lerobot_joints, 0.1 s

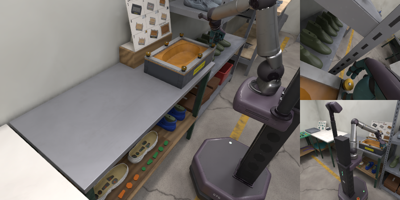R joints -26 27 -55 104 -18 52 86, 444 -234 957, 0 1 -100, -18 -98 -1, 40, tips 14 19 125, 23 74 125, 5 74 125, -10 41 63, -22 40 57. Torso joints 600. Base. Camera 57 1066 1509, 42 -64 -64, -81 -59 7
{"j1.pos": -25.6, "j2.pos": 27.0, "j3.pos": -54.5, "j4.pos": 103.5, "j5.pos": -17.6, "j6.pos": 51.8, "j7.pos": 86.3, "grip.pos": 42, "thumb_x.pos": 13.8, "thumb_y.pos": 19.0, "thumb_z.pos": 124.5, "index_x.pos": 23.4, "index_y.pos": 73.9, "index_z.pos": 125.2, "middle_x.pos": 5.4, "middle_y.pos": 74.0, "middle_z.pos": 125.4, "ring_x.pos": -10.1, "ring_y.pos": 40.6, "ring_z.pos": 63.3, "little_x.pos": -21.8, "little_y.pos": 39.7, "little_z.pos": 56.6, "t1.pos": 600.5, "forward.pos": 0.0, "left.pos": 0.0, "turn_left.pos": 0.0}

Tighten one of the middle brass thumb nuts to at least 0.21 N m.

{"j1.pos": -25.6, "j2.pos": 27.0, "j3.pos": -54.5, "j4.pos": 103.5, "j5.pos": -17.6, "j6.pos": 51.8, "j7.pos": 86.2, "grip.pos": 41, "thumb_x.pos": 14.7, "thumb_y.pos": 20.0, "thumb_z.pos": 124.2, "index_x.pos": 23.3, "index_y.pos": 74.4, "index_z.pos": 125.2, "middle_x.pos": 6.1, "middle_y.pos": 73.6, "middle_z.pos": 125.4, "ring_x.pos": -10.2, "ring_y.pos": 40.5, "ring_z.pos": 65.1, "little_x.pos": -20.8, "little_y.pos": 38.9, "little_z.pos": 58.3, "t1.pos": 600.5, "forward.pos": 0.0, "left.pos": -0.1, "turn_left.pos": 0.0}
